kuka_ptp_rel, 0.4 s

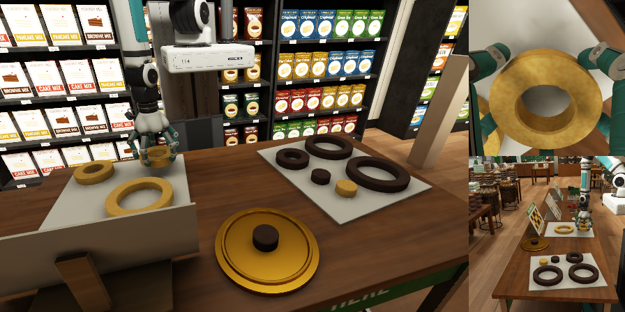R joints 42 41 139 0 0 -119, 285 -201 67, 0 0 -100, 23 97 0, 114, tips 0 -68 147, 58 -20 146, 37 50 147, -38 51 147, -59 -20 146. Torso joints 873. Base. Camera 1014 -205 431, -82 32 -48, 37 93 -1

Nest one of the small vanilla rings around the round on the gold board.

PTP_REL {A1 -13.70, A2 -2.23, A3 -5.17, A4 -0.49, A5 7.39, A6 14.19}
GRIP(99.0)
